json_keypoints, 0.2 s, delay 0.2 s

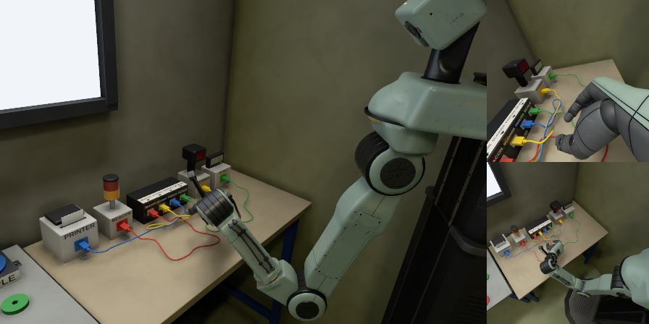R 534 -150 105, 66 -38 -64, -54 -84 -6, 14, tips 19 33 149, 20 79 150, 8 52 90, -13 49 80. Base. Camera 283 722 666, 14 -91 -40, -98 -19 10
{"arm": {"points": [454.2, -103.9, 181.7, 543.1, -135.2, 105.6, 524.7, -163.8, 103.4], "thumb": [19.5, 32.7, 148.5], "index": [20.3, 79.4, 150.1], "middle": [8.2, 52.3, 89.5], "ring": [-13.4, 48.6, 80.0]}, "base": [0.0, 0.0, 0.000]}

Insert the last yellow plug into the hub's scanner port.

{"done": true}
